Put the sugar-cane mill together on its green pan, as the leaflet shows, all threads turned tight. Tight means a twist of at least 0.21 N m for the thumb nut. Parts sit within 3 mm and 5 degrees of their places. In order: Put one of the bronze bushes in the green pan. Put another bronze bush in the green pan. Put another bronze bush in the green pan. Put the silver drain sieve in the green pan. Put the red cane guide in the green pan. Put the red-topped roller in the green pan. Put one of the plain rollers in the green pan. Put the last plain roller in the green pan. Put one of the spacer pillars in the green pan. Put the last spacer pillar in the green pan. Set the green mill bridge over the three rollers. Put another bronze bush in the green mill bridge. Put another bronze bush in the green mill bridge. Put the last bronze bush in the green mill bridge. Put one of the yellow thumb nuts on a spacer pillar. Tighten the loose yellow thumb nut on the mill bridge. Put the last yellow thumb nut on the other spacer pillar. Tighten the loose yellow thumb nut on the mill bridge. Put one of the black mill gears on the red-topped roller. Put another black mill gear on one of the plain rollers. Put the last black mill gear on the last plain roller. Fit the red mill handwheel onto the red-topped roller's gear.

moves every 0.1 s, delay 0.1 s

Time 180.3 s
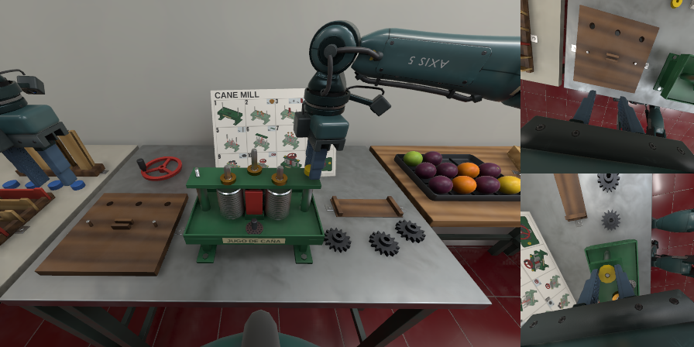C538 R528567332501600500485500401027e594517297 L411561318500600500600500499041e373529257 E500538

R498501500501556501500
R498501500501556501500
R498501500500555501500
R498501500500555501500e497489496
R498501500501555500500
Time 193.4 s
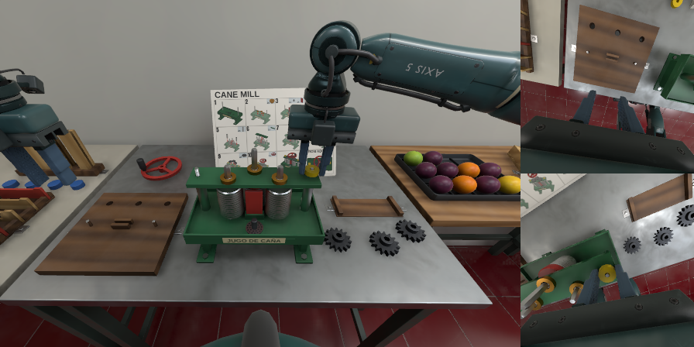C538 R528567332500600500597500474029e595524299 L411561318500600500600500499041e373529257 E500538

R499500499500557501500e500491497
R499500499500557501500
R499500499500556501500
R499500499500556501500
R498500500500556501500e499490497
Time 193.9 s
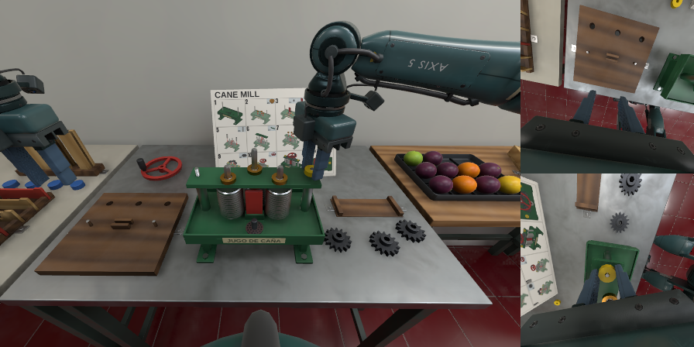C538 R528567332500600500516500401029e595519297 L411561318500600500600500499041e373529257 E500538

R498500500500556501500
R498500500500556501500
R499500500500557500500
R499500500500557500500e499489495
R498499500500556501500
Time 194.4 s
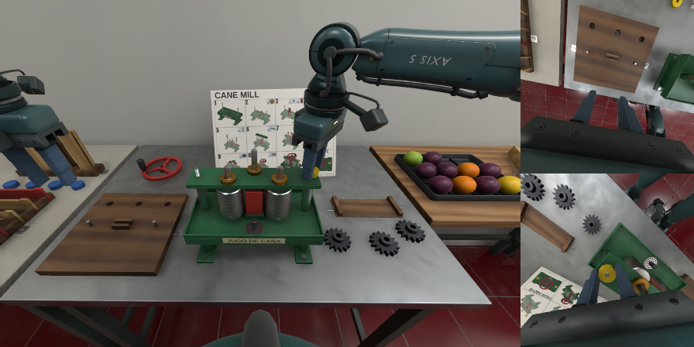C538 R528567332500600500422500437029e594514295 L411561318500600500600500499041e373529257 E500538

R498499500500556501500
R498499500500556501500
R499499500500556501500e497487495
R499499500500556501500
R499499500500556500500
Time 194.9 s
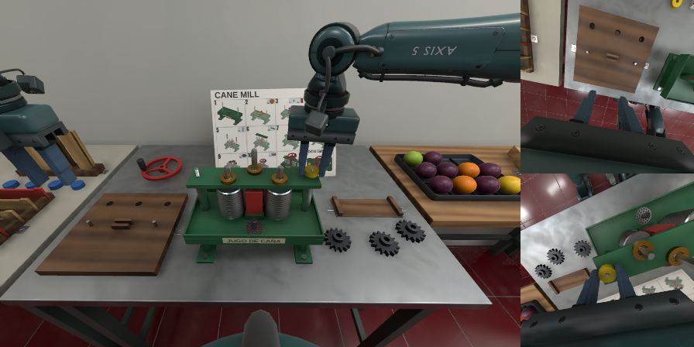C538 R528568332500600500407500536029e593508293 L412561318500600500600500499041e373529257 E500538

R499499500500556500500
R499499500500556500500
R499499500500556500500e494486493
R499499499500555500500
R499499499500552500500
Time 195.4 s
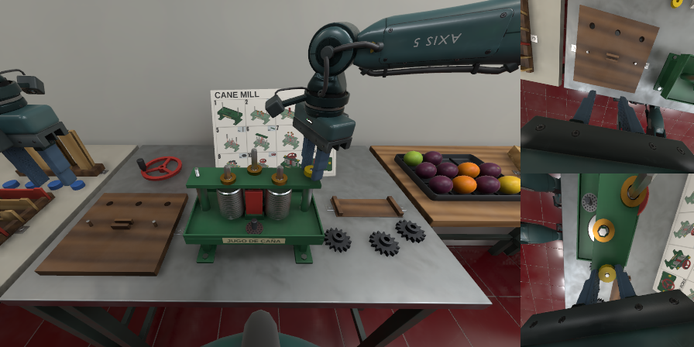C538 R528567332500600500484500599029e590502290 L411561318500600500600500499041e373529257 E500538

R499499499500533500500
hold
hold
hold
R499499499500500500510
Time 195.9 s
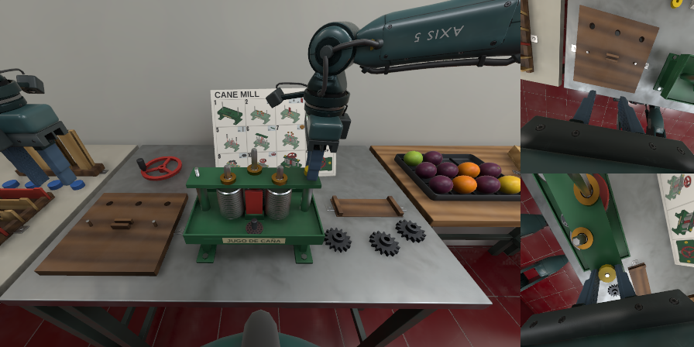C538 R528567332500600500513500599029e589500289 L411561318500600500600500499041e373529257 E500538

R499499499500500500508
hold
hold
R500500500500487500500
R500500500500465500500
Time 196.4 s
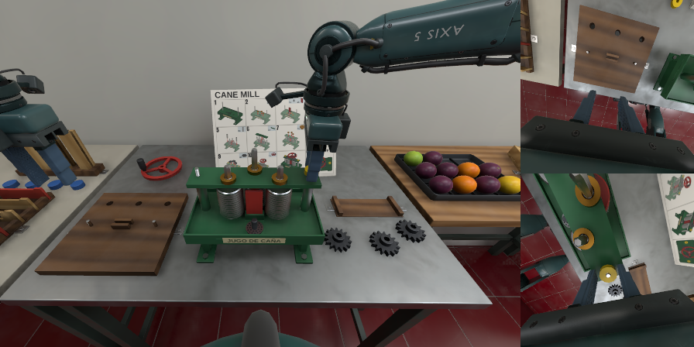C538 R528567332500600500506500600037e589500289 L412561318500600500600500499041e373529257 E500538

R500501500500450500500
R501500501500445500500
R500500500500444500500e505511505
R500500500501444500500
R500500500501444500500
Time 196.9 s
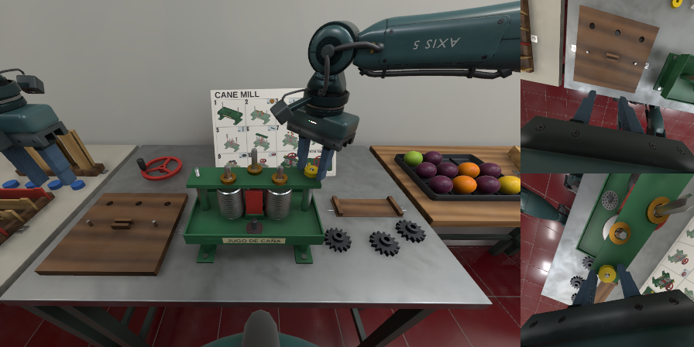C538 R528567332500600500419500559037e592507292 L412561318500600500600500499041e373529257 E500538

R501500500500444500500
R500501500500444500500e502509504
R500500500500445500500
R500500500500445500500
R500500500500444499500
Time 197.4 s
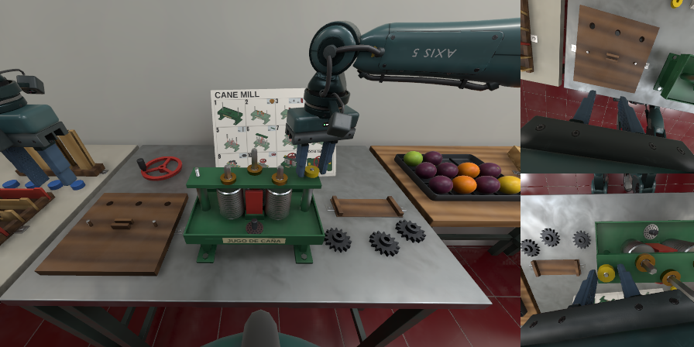C538 R528567332500600500405500470037e594512294 L412561318500600500600500499041e373529257 E500538

R500500501501444500500
R500500500500444500500e502509503
R501500500500445500500
R500500500500444500500
R500501500500444500500e500507503
